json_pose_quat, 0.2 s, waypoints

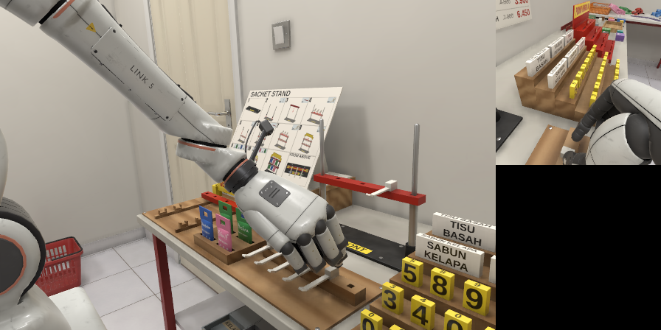R 528 -123 73, 50 0 -87, 0 -100 0, 7, tips 22 46 176, 22 87 178, 9 62 105, -14 57 94, -31 55 84. Base. Camera 89 -515 376, 57 79 -22, 80 -60 -7
{"arm": {"position": [0.528, -0.123, 0.073], "rotation": [0.002, 0.966, -0.001, 0.258], "gripper": 0.007, "thumb": [0.022, 0.046, 0.176], "index": [0.022, 0.087, 0.178], "middle": [0.009, 0.062, 0.105], "ring": [-0.014, 0.057, 0.094], "little": [-0.031, 0.055, 0.084]}, "base": [0.000, 0.000, 0.000]}

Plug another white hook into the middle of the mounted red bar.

{"arm": {"position": [0.533, -0.124, 0.058], "thumb": [0.022, 0.047, 0.176], "index": [0.022, 0.086, 0.178], "middle": [0.008, 0.062, 0.105], "ring": [-0.014, 0.057, 0.093], "little": [-0.030, 0.055, 0.083]}}
